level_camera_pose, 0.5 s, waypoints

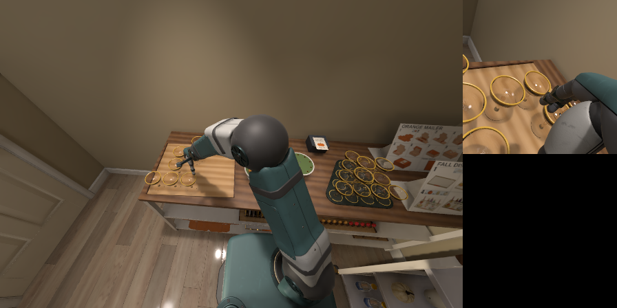R -213 643 465, -14 99 -8, -46 0 89, 96, tips 15 -11 123, 21 105 124, 4 106 125. Base. Camera 858, 0 77 64, 100 0 0
R447661366486599492454500589096t500500500i500500500m500500500 B500500500

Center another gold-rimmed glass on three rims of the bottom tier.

R441679361485599491451500587096i500499500
